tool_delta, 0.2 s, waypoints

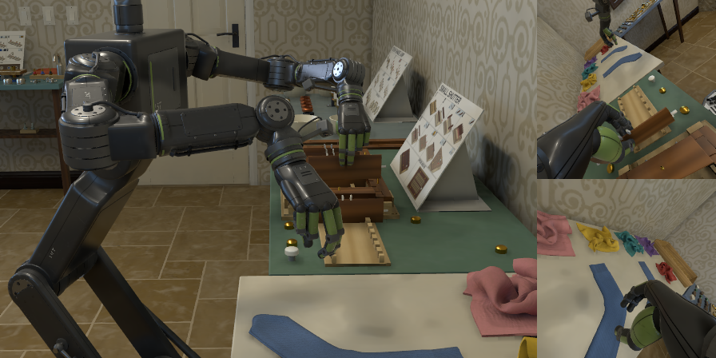R 73 433 1014, 0 100 0, 57 0 -82, 32, tips 15 24 124, 24 70 125, 6 70 125, -10 40 67, -21 39 59. L 180 442 1556, -1 100 0, 0 0 100, 4, tips 15 -38 124, 23 -57 125, 6 -57 125, -10 -42 57, -22 -42 52. Base. Camera 588, -1 30 95, 100 2 0

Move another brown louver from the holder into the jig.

R500500500500500500501t500500500i500500500m500500500r500500500l499500500 L501549500500502501496t502485495i498507497m500508496r500499499l500500500 B500500500
